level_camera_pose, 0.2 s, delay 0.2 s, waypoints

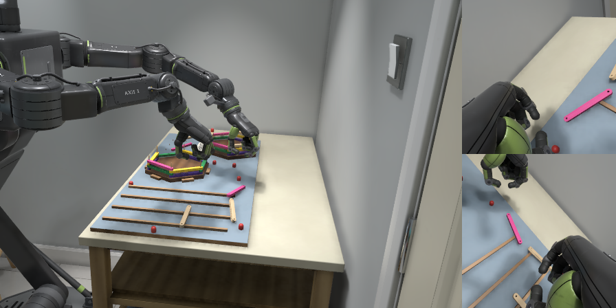R -81 405 1061, -12 99 5, 97 11 23, 9, tips 18 30 106, 18 64 108, 7 44 74, -10 40 66, -22 39 60. L 57 456 1256, -5 99 -10, -88 0 47, 8, tips 17 -30 107, 18 -64 108, 6 -44 74, -10 -40 66, -21 -39 60. Base. Camera 557, 2 34 94, 100 -5 0
R480601515488599505597511523009t500500500i500500500m500500500r500500500l500500500 L514614564495599490412500547008t500500500i500500500m500500500r500500500l500500500 B500500500

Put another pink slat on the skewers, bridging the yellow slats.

R486604503486599508599514508009 L512626546495599490412500547008m501500500l499500499
